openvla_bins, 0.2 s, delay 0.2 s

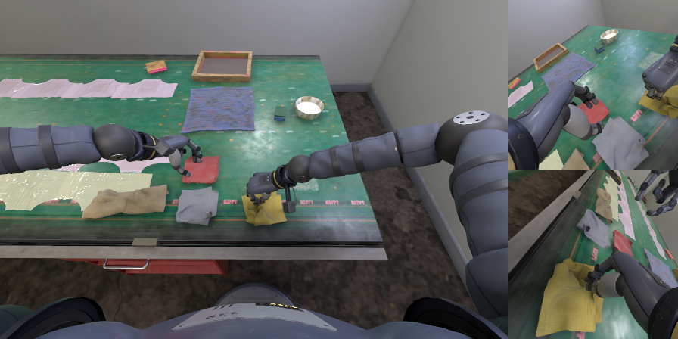R 13 106 696, -2 57 82, -98 -15 9, 0, tips 15 39 126, 24 50 126, 8 52 127, -10 43 56, -22 42 51. L -183 -11 608, 24 63 74, -34 77 -54, 36, tips 15 -21 124, 24 -72 125, 6 -72 125, -10 -40 66, -21 -39 59. Base. Head 0 55. Camera 1504, 0 -57 -82

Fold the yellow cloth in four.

127 125 124 128 128 128 0 128 128 128 128 128 128 128 128 128 128 128 128 128 128 128 128 128 128 128 128 128 96 128 128 128 128 128 128 128 128 128 128 128 128 128 128 128 128 128 128 128 128
